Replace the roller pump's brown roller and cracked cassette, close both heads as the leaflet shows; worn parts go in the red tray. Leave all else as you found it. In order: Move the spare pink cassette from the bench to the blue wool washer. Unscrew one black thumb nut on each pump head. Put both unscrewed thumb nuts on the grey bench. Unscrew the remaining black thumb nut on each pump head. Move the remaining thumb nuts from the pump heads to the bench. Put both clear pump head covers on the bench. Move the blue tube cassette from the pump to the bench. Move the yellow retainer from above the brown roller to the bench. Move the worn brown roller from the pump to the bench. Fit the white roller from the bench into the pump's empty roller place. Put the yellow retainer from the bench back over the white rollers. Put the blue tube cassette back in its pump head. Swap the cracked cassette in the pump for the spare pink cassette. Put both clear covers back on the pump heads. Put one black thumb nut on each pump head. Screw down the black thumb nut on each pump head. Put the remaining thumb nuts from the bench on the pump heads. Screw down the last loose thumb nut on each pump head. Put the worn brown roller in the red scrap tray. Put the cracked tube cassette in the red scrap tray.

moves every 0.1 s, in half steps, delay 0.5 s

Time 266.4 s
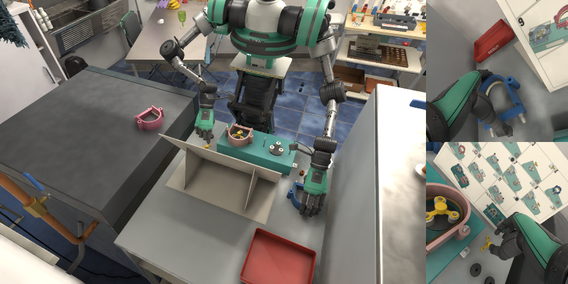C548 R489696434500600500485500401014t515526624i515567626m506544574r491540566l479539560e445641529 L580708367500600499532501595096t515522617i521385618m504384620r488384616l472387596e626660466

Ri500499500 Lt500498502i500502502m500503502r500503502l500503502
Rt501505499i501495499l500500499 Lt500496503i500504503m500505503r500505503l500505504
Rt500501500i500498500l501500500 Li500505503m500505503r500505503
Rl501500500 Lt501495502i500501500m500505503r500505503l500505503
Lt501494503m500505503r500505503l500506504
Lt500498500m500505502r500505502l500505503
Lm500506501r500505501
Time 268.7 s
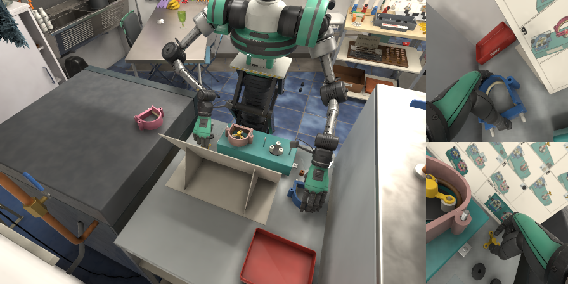C548 R487706434500600500483500401012t515528624i515565626m506544574r491540566l479539559e447645531 L580704367500600499532501595096t515512622i521390621m504396625r488398621l472398603e627660465

Ri500494500
Rt500504500i501494500
Rt500501499i500497499
Rt500505498i501494497m500500498r499501498l500500499 Lt498489503i499507503m501509501
R500494500m500500497r500500497l500500497
R500482500t501507499i501495499
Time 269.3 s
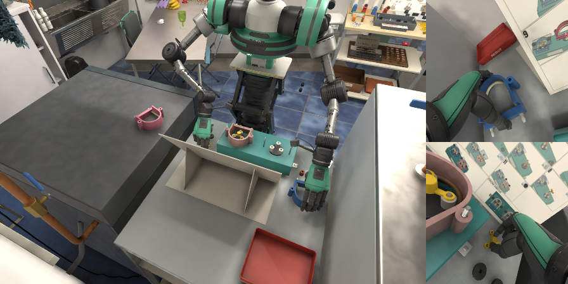C548 R487707435500600500483500401005t515532624i515561626m506544574r491540566l479539559e447645531 L580703367500600499532501595096t515512622i521390621m504396625r488398621l472398603e627660465

R505464499m500500497r500500497l500500497 Lt500486503i499506502m501507500
R513444498500498500500m500500497r500500497e491480488
R526426495500496500500i501494498m500500497l500501498e494476480
R537414492502496501500e500478469
R548410490502496501500m500500498r500501499l500501499e507480462 Lt499489502i499509503m500510501
